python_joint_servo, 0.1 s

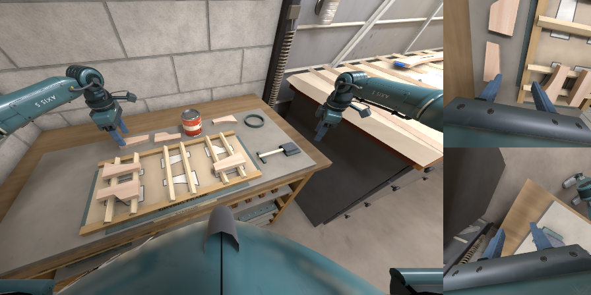R joints 92 46 -102 59 -83 81 -52, 575 -399 86, 1 0 -100, -90 45 -1, 53. L joints 83 55 -80 80 -94 94 -50, 522 366 117, -1 -1 -100, -96 -28 1, 62. Torso joints 355. Base. Head 0 46. Camera 110 0 483, 69 0 -72, 0 -100 0
right.servo_j([1.610, 0.810, -1.782, 1.026, -1.455, 1.422, -0.903])
right.gripper.move(0.053)
left.servo_j([1.443, 0.964, -1.391, 1.393, -1.642, 1.633, -0.866])
left.gripper.move(0.062)
torso.move(0.355)
base.move(0.000, 0.000, 0.000)
head.move(0.000, 0.803)

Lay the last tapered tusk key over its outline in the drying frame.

left.servo_j([1.448, 0.823, -1.399, 1.084, -1.677, 1.601, -1.045])
head.move(0.001, 0.801)
